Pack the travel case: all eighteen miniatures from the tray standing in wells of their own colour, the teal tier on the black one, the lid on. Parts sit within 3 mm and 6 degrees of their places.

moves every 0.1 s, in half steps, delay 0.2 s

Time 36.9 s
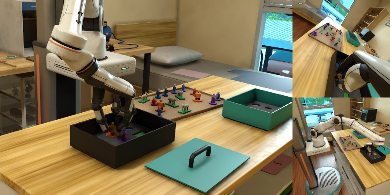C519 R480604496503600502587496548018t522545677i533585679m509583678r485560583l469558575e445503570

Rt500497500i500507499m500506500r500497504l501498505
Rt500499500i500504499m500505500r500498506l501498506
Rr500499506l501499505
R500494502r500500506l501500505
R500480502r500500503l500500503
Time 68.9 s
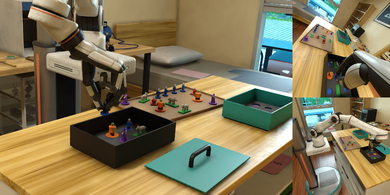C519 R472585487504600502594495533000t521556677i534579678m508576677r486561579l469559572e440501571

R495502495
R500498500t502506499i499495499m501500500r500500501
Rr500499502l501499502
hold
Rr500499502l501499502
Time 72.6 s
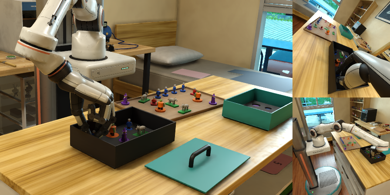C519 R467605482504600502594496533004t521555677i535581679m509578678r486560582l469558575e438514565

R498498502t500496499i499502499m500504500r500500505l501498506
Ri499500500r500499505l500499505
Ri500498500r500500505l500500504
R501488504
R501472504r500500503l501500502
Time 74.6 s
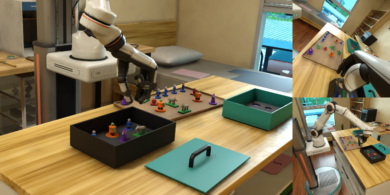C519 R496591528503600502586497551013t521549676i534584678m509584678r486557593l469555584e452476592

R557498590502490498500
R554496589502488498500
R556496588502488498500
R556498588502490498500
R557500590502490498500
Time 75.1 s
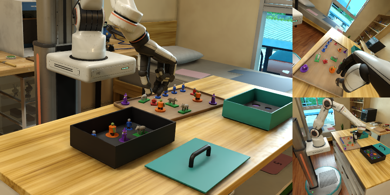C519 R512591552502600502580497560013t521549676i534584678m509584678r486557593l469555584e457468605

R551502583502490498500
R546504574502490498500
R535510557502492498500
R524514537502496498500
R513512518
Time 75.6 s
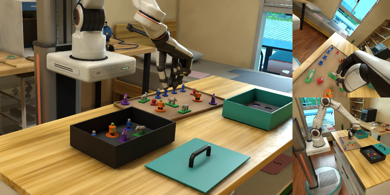C519 R527592575502600502573497568013t521549676i534584678m509584678r486557593l469555584e462464615

R503504506
hold
R498498500
hold
hold
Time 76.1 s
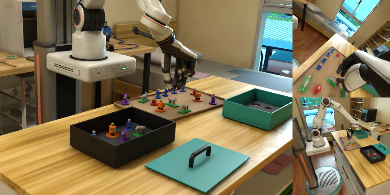C519 R531594580503600503572496569013t521549676i534584678m509584678r486557593l469555584e464464616

hold
hold
R498498498
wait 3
R500514500t500494500i500506500m500506500
R500532500t500492500i500507500m500508500
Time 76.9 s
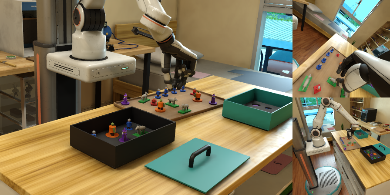C519 R531594580503600503572496569013t521549676i534584678m509584678r486557593l469555584e464464615

R500544502
R500546502
R498538500
R498526500
R498512500
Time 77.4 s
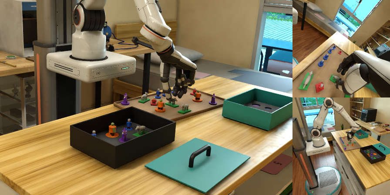C519 R532604580503600503572496569028t521542676i534591678m509592678r486557593l469555584e467467611

hold
hold
hold
R498498502t500505500i500495500m500495500
hold
Ri500495500m500495500
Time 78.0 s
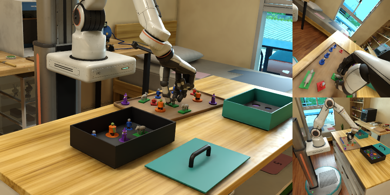C519 R531607580503600503572496569028t521542676i534591678m509592678r486557593l469555584e469469609

Rt500503500i500495500m500495500
Rt500503500i500495500m500495500
Rt500503500i500495500m500495500
Rt500503500i500495500m500495500
Rt500503500i500495500m500495500
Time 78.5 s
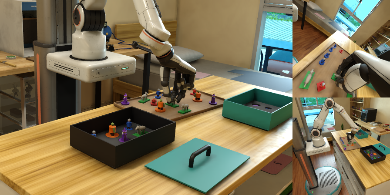C519 R531607580503600503572496569013t521548676i534582678m509583678r486557593l469555584e469469609

Rt500499500i500499500m500499500
Rt500504499i499499499m499499499r500500499
Rt501508497i499497498m499498498r500500496l501501496
Rt501508498
R498488500i499496499m500497499r500500496l502501496
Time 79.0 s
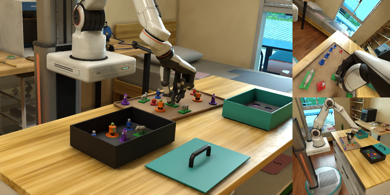C519 R531607580503600503572496569010t521549676i534579678m509580678r486557593l469555584e469469609

R498472500r500500496l501501496
R498454500r500500496
R498442498r500501496l500501497
R492442485500506500500r500501496l500501497
R480456463500516502500
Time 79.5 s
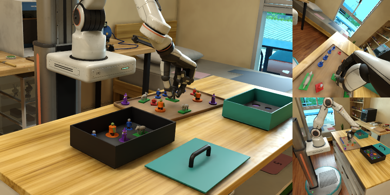C519 R531600580503600503572496569008t521550676i534579678m509580678r486557586l470557577e467467612

R468470440502524502500r499501496l500501497
R460478423502530500500
R454484414500534500500
R454488414498536500500t500507498r500502498l500501499
R454492412498536500500
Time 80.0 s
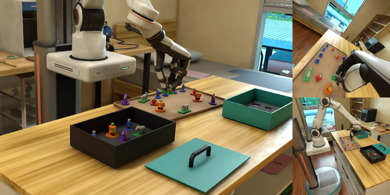C519 R524590565504600503585495553008t521550676i534579678m509580678r486558581l469559573e460464614

R454494410498536500500
R456494412498536502500
R456494414498536502500
R454494412498536500500
R454494412496536501500
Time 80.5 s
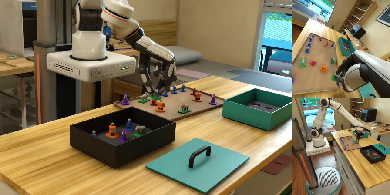C519 R511588540504600502598495521008t521550676i533579678m509580678r486560580l469559573e453465608

R456494414496536503500
R456492412498536502500
R456492412498536500500
R454494412496536501500
R454494412496536503500
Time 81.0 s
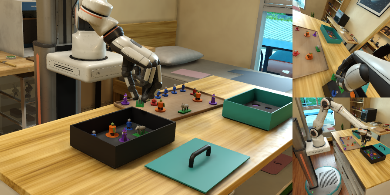C519 R499587516505600501599496487008t521550676i533579678m509580678r486560580l469559573e449468602

R459494415498536502500
R458494411496536501500
R456496412496536501500
R457498418496534501500
R464502425496532501500
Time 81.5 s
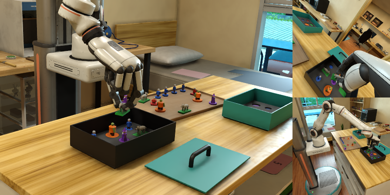C519 R486585491504600499589496454008t521550676i533579678m509580678r486560580l469559573e445473594

R473506441496524503500
R482512462498516502500
R491510479498510500500
R497504494496504501500
hold
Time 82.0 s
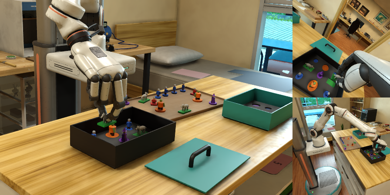C519 R478588475504600499576496435008t521550676i533579678m509580678r486560580l469559573e443480587

hold
hold
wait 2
R503496504
hold
R501498504
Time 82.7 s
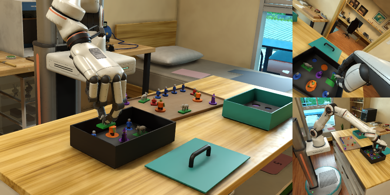C519 R477588474503600497576496435008t521550676i533579678m509580678r486560580l469559573e443480587

R499498504m500496498r499501499
hold
hold
R502502502501504504500
R502510500504506510500
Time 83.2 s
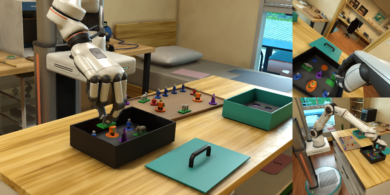C519 R478588475503600497576496435008t521550676i533579678m509580678r486561579l469560572e443479587

R504520499504508514500
R504528497504510514500
R504540499504508510500
R502548500
R500544502498500502500
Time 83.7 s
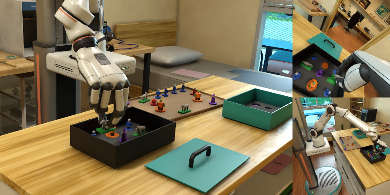C519 R478593474495600501571504430008t521550676i533579678m509580678r485561579l469560572e446481586

R499530504
R499518504
R498510502
R500504502
hold
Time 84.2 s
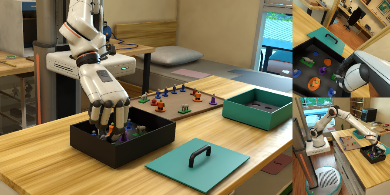C519 R478603474493600501571506429008t521550676i533579678m509580678r485561579l469560572e447485582

R505498503
R507498503
R503500504499500496500
R495502505496500490500
R491504507496500484500
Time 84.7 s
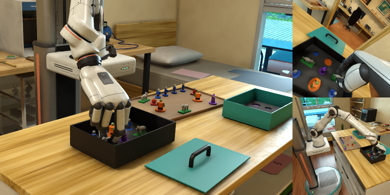C519 R479604474493600501571506429008t521550676i533579678m509580678r485561579l469560572e447485582

R489504506494500485500
R492502503496500490500
hold
hold
hold
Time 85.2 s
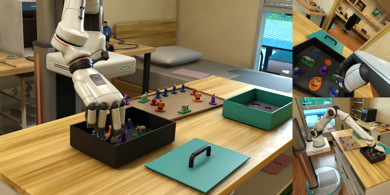C519 R478605474503600497571496429008t521550676i533579678m509580678r485561579l469560572e444485582

Rt500503499i500499499m500498499
Rt499500500i500499500m500499500
Rt500499500i500501500m500501500
Rt500499500i500502500m500502500
Rt500498500i500503500m500503500
Rt500497500i500503500m500503500
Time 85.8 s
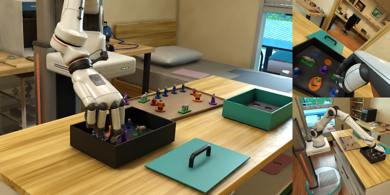C519 R478605474503600498571496429010t521549676i534579678m509580678r485561579l469560572e444485582

Rt500498500i500504500m500504500r500499502l500499502
Rt501500500i500504500r501496504l500500504
R500486502r500497509l500498505
R500468502r500499506l501497508
R501452506r500500504
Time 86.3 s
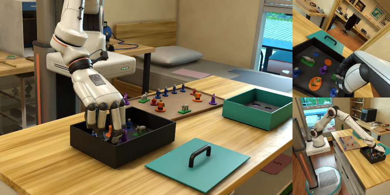C519 R478605474503600498571496429018t521546676i534584678m509585678r486559581l468559574e444485582

R504446514500498500500r500500503l501500504
R511450531500490500500r500500503l501500502
R523464555500480500500r500500503l501500502
R532476578500472500500r500500503
R539484593500466500500r500500503l501499501
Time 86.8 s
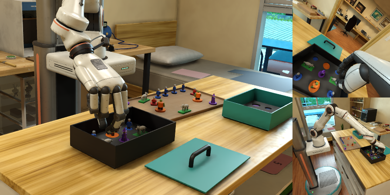C519 R479594477503600497573496432018t521547676i534586678m509586678r486557590l469557582e444479587

R542490601502462500500
R543494605502462500500
R543496605502462500500r500500501
R542496603504462499500
R543498605504462499500
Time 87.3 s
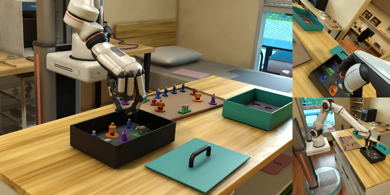C519 R490590501503600497590496458018t521547676i534586678m509586678r486557593l470555584e446470598

R542500603504462499500
R543500605504462499500
R542500603504462499500
R545500604502462498500
R545500604502462498500
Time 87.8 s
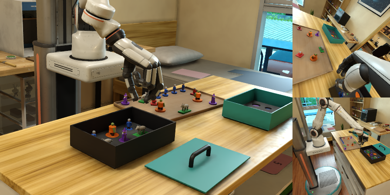C519 R502590529504600499600496492018t521547676i534586678m509586678r486557594l470555584e449465608

R542500603504462499500
R542500603504462499500
R543498605502462500500
R543498605502462500500
R542500601504462499500
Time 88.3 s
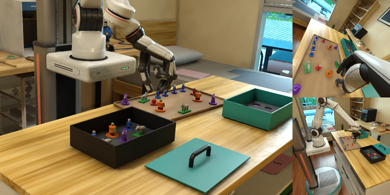C519 R514590557504600500596496527018t521547676i534586678m509586678r486557594l470555584e453461617

R542500603504462499500
R542500603502462498500
R542498603502462498500
R542500603504462499500
R544500602504462499500
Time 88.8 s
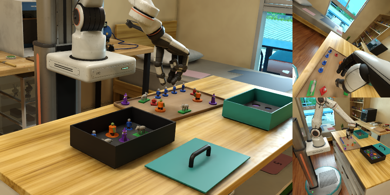C519 R526590585503600501580497559018t521547676i534586678m509586678r486557594l470555584e457459625

R542502601504464497500
R542504601504464497500
R539506597504464499500
R538508589502466500500
R529510570502474498500
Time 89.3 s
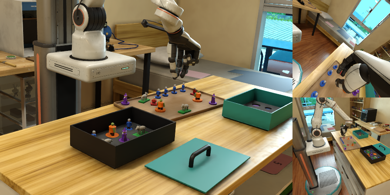C519 R538590612502600503555497584018t521547676i534586678m509586678r486557594l470555584e464459630

R520514548504484497500
R510512525504492497500
R504504510
R498500502
R498498500502500500500
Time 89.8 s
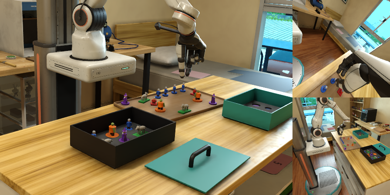C519 R546594629501600503536497593018t521547676i534586678m509586678r486557594l470555584e471461632

hold
R498500498
R500508498t500498500i500503500m500503500
R502522498
R504536499i500502500
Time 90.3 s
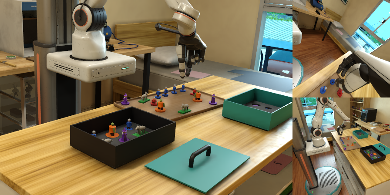C519 R546594629501600504535496593018t521547676i534586678m509586678r486557594l470555584e472462632

R502546500
R500544500
R496532501
R496518501
hold
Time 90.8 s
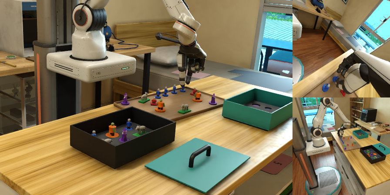C519 R547604629501600504535496593022t521545676i534588678m509589678r486557594l470555584e478465628

hold
hold
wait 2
R497500496
hold
hold
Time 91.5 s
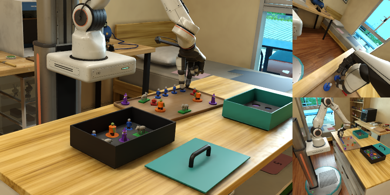C519 R547606629501600504535496593022t521545676i534588678m509589678r486557594l470555584e480466627

hold
Rt500505500i500495500m500495500
hold
Ri500495500m500495500
Rt500504500i500495500m500495500
Ri500495500m500495500
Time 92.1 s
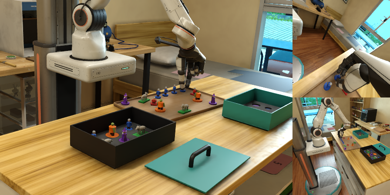C519 R547606629501600504535496593015t521548676i534585678m509585678r486557594l470555584e480466627

Rt500503500i500494500m500495500
Rt500504500i500494500m500495500
Rt500499500i500499500m500495500
Rt500502499i499498499m500499499
Rt501506498i499497498m500499498r500500497l500501498
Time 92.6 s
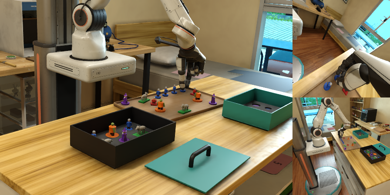C519 R547606629501600504535496593005t521552677i534578679m509578678r486557594l470555584e480466627

R496490499t501506498m500501499r500500496l501500496
R497472496m500499500r500500496l501500496
R497458482i499496499r500500496l501501496
R496456460t501504499r500500496l500501496
R496460432t501505499r500501496
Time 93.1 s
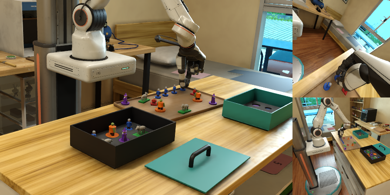C519 R547604628501600504535496593003t521553676i534578678m509577677r486557590l470556581e478465628

R494466410m499498499r500501496l500501497
R494472398t501506499i499495499r500501496l500501497
R494478394r499501496l500501497
R493482392t501507498i499494498m500498499l500501497
R493482392t502507498r499502498l500501498
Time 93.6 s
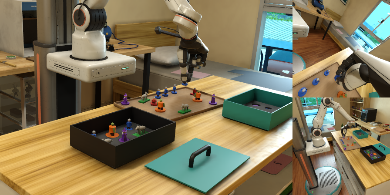C519 R546594609502600505535495593002t521554676i534578679m509576677r486558584l470557576e475465623

R494482394
R494482394
R494482396i498494498r500502498l500501499
R494482396
R494482394
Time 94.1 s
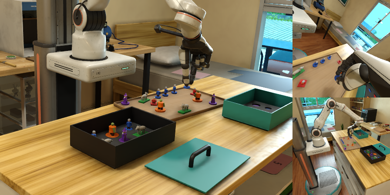C519 R544589580502600505535495593001t521554676i534577678m509576677r486560581l469559573e477473609

R494482396
R496482393
R496484393
R495490400
R496494408
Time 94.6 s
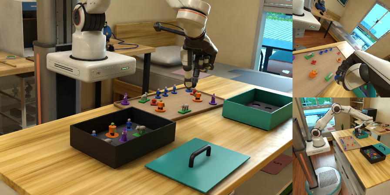C519 R542584551501600505535495593001t521554676i534577679m509575677r486561579l468560572e479485594

R497500428
R499508452
R500510476
R501506492
Rt502506499m500500501
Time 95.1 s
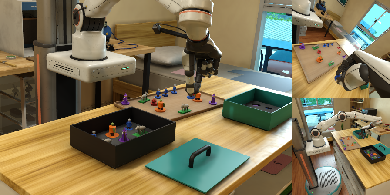C519 R541583529501600505535495593001t521554676i534577679m509575677r486561579l468560572e481504581

Rt502505499r500500501l501499502
Rr500499502
Rr500499503l501499503
hold
R499498504
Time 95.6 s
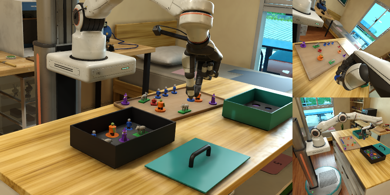C519 R541584527501600504535496593001t521554677i534577679m509576678r486561580l469559573e481506580

hold
hold
hold
B500498500
B500490500
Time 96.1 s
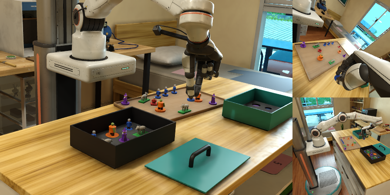C519 R541584528501600504535496593001t521554677i534577679m509576678r486560583l469558575e481505580

B500479500
B500467499
B500458499
B501450500
B501443500
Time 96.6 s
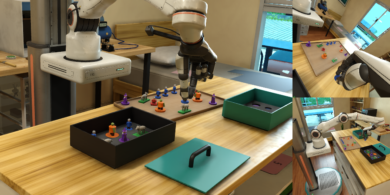C519 R534584520501600504535496593001t521554677i534577679m509576678r486560583l469558575e476505574

B500438499
B500435499
B501436499
B501437499
B500440499
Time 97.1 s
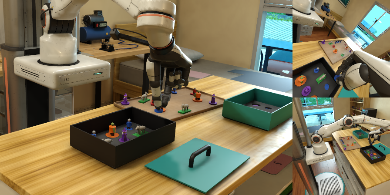C519 R511584494501600504536496593001t521554677i534577679m509576678r486560583l469558575e454505550

Rt503505498 B500444499
R501498504 B501450499
B501460500
Rt503506499 B500468500
Rl501500500 B500478500
